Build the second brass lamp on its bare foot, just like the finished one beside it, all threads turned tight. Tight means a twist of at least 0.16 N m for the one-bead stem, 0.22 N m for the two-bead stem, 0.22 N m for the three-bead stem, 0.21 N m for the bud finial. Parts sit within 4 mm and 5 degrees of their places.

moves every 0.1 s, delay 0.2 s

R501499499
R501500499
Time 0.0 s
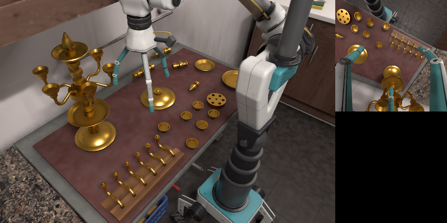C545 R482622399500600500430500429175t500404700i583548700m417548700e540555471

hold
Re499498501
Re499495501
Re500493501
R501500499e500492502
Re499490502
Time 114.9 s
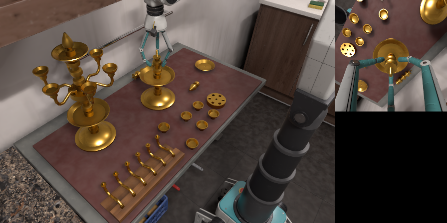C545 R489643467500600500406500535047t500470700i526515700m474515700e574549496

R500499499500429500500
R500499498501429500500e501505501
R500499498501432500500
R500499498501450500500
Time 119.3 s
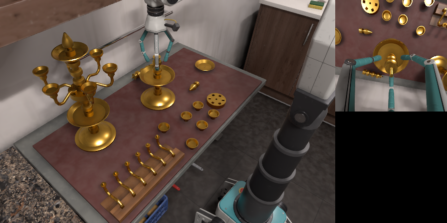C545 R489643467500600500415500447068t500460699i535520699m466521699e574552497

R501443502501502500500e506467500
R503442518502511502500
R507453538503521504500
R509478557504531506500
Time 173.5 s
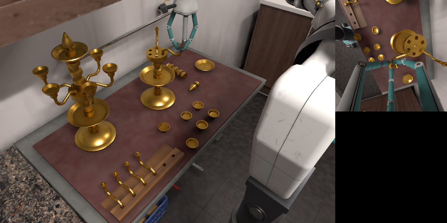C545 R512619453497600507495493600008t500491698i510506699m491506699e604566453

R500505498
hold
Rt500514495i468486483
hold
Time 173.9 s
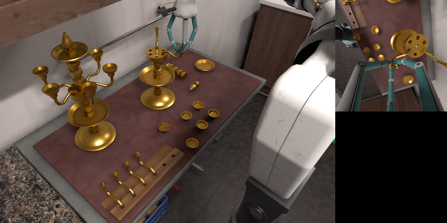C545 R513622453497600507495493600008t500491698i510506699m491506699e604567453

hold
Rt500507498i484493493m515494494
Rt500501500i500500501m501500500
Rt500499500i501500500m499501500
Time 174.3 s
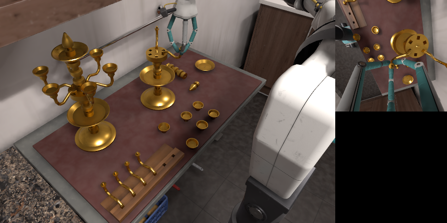C545 R513622453497600507495493600008t500491698i510506698m491506699e604567453

Rt500499500i501501500m499501500
Rt500498499i501501499m499501499
Rt500497500i502501500m499501500
Rt500491501i506503500m493504500
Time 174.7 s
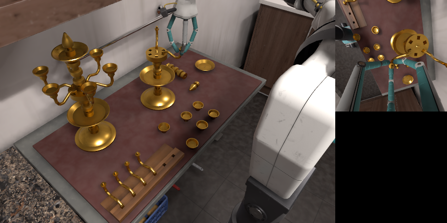C545 R513622453497600507495493600013t500489698i513507699m488507699e604567453

Rt500491501
Rt500493501
hold
R500492497
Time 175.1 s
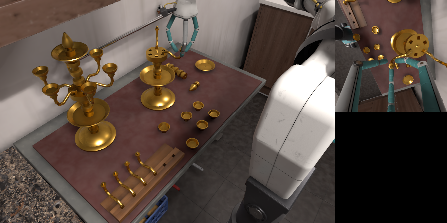C545 R513622453497600507495493600029t500479699i518510699m482511699e604567453

R500481497i501501500
R501474486
R504478468500497499500
R505491447500493499500
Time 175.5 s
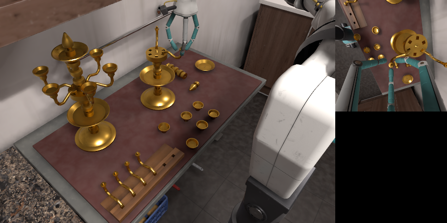C545 R512619453497600507495493600031t500478699i519511699m481511699e604566453

R503507433500489499500
R499520427499486498500e486507501
R494530426499483498500
R488536428498481498500
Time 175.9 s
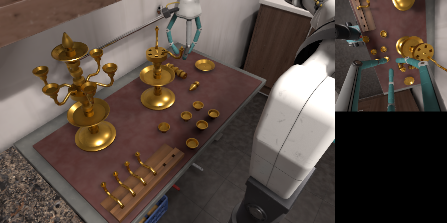C545 R514618434497600507484492598031t500478699i519511699m481511699e601566453

R483540431498480499500
R477544435498480498500
R472547440498480499500
R466549444498480499500
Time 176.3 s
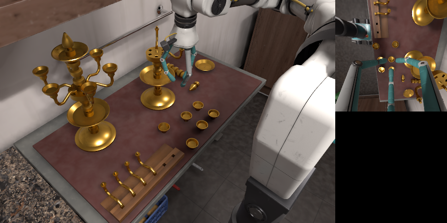C545 R509631412498600505463494593031t500478699i519511699m481511699e588573453

R462550449498480499500
R459550452498480499500
R456551455498481499500e449529477
R454550457498481500500
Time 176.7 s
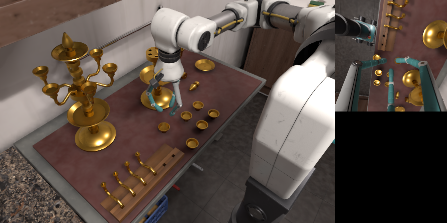C545 R499645396499600503446497584031t500478699i519511699m481511699e574582450

R453548460499482500500
R456541465499484500500
R463533471499489500500
R474523480499493501500
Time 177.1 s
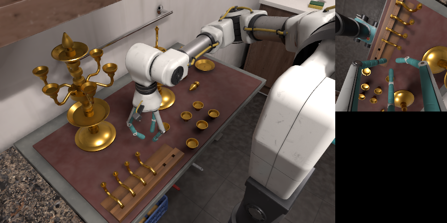C545 R482663381500600501427500569031t500478699i519511699m481511699e552593439

R486512489
R495505495
R499500498
hold
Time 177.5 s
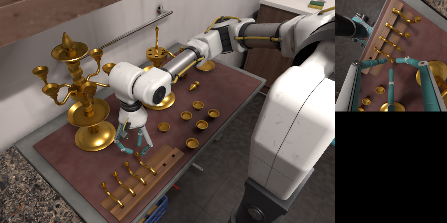C545 R475670377500600500423500564031t500478699i519511699m481511699e546596434

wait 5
R500500499
hold
hold
R500507500
R499515500
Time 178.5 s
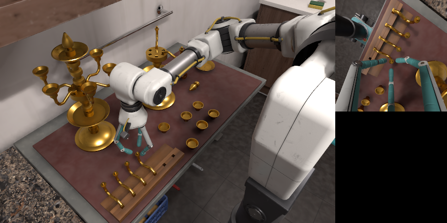C545 R475670377500600500423500564031t500478699i519511699m481511699e546596434

R500523500
R500523499
R500517498
R500509498
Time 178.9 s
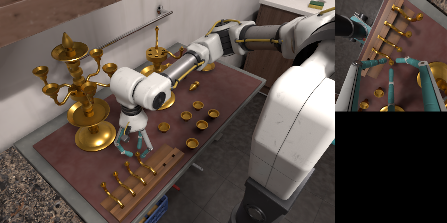C545 R475676377500600500423500564031t500478699i519511699m481511699e547599433

hold
hold
hold
Rt500502500i499499500m501499500
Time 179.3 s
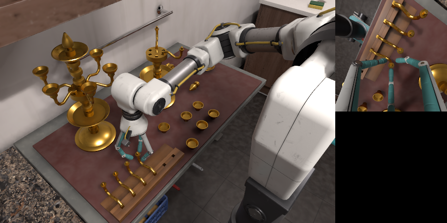C545 R475678377500600500423500564031t500478699i519511699m481511699e547600433

Rt500507500i494496500m506496500
Rt500511500i491494500m509494500
Rt500510500i490495500m509494500
Rt500502499i497499499m503498499
Rt500508496i490494495m510494495
Rt500516493i480488490m520488490
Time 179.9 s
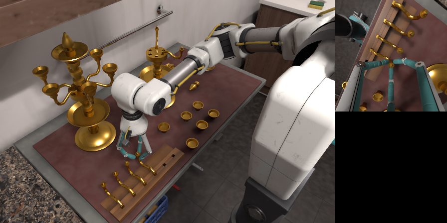C545 R475678377500600500423500564012t500488700i511507700m489506699e547600433

Rt500521491i475485487m525486487
R500497499i475486488m524486488
R500486499m523487489e498490504
R502472501500501500500i475485488m522487489
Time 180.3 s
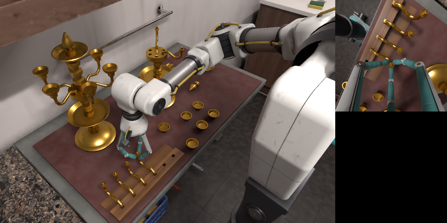C545 R475678377500600500423500564009t500489698i510506698m492505697e548600433

R511456510500506500500t500516494i480487490m518489491
R524448520500512500500t500513495i483489492m515490493
R537446532500520500500t500512496i484489493m514491494
R546448541500526500500t500514495i483488492m516490493
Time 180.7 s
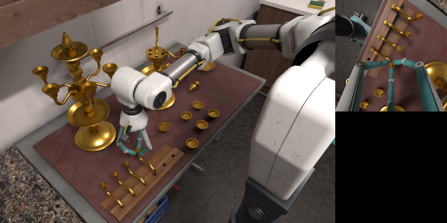C545 R476669379499600500425500567009t500489697i510506698m492505697e550595437

R551454547500529500500t500516494i480487491m519489492e562475531
R552458551500530500500t500519493i477485489m521488490
R552463553499529499500t500520492i476484488m522487489
R552466554499528499500
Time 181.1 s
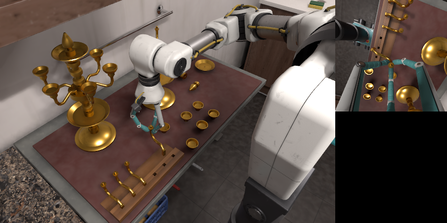C545 R489655390498600500444499583009t500488698i510506698m491505697e563589445

R551468556499528499500
R551470558500528499500
R549472560500528499500
R548473562500528500500
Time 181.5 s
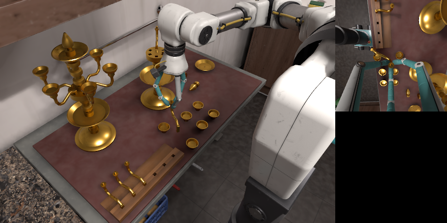C545 R508642411498600499477500597009t500489698i510506698m492505697e594579452

R545474564500528500500e569472492
R542474566500529500500e562474489
R538473568499531500500e550476488
R532473570499533500500e539481489
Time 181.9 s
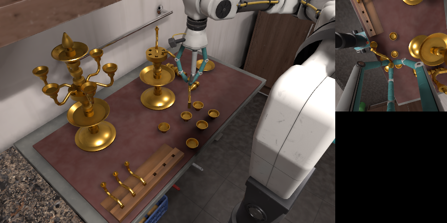C545 R524634432498600499509501600009t500489698i510506698m492505697e616571450

R522472572499536500500
R509470573499539500500i477483488
R489469569499541499500
R470469563499541499500
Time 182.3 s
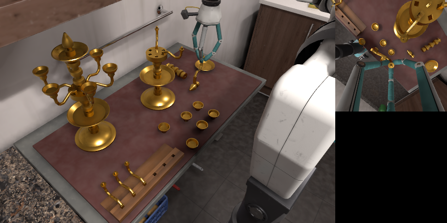C545 R534625456497600499546503589009t500489698i510506698m492505697e625565448

R452471548499535499500
R443475534500528500500e437496514
R449485519501517500500e449497509
R463496509501510500500
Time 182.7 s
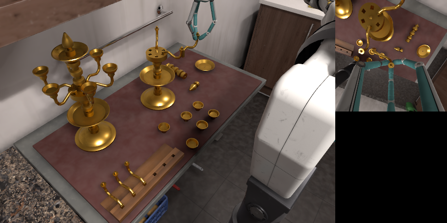C545 R524616476497600497579504561009t500489698i510505698m492505697e609565452

R480502502
hold
R498500499501500501500
hold
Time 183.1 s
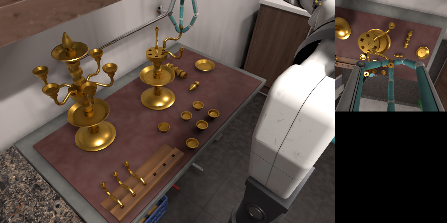C545 R513615480497600498586503551009t500489698i510505698m492505697e599564454

hold
hold
hold
Ri477482488m521486490
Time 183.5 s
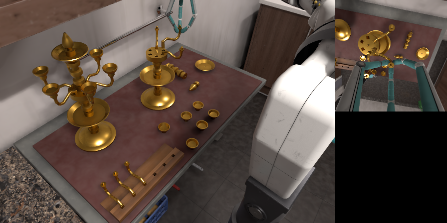C545 R512615481497600498586504551009t500489698i510505698m492505697e599564454

hold
R500498497
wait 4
R501499497502499500500
R502500497503498500500
R503501497503498500500
R502501497
